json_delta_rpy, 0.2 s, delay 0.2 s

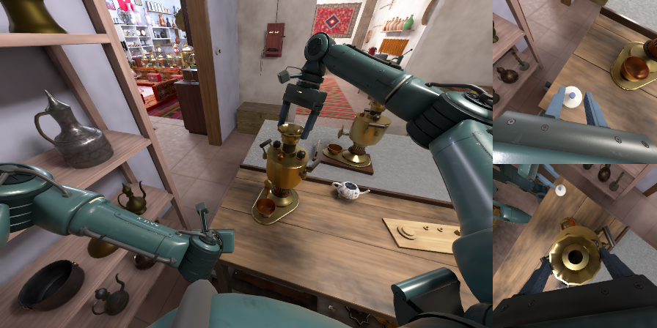R 538 -272 325, -9 24 -97, 94 33 -1, 90. L 396 -1 78, 65 -16 -75, -23 -97 0, 36. Base. Head -14 38. Camera 113 -21 556, 76 -19 -62, -24 -97 0

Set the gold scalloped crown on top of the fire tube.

{"right": {"position": {"x": 0.1, "y": -0.3, "z": -5.1}, "grip": 0.72}}
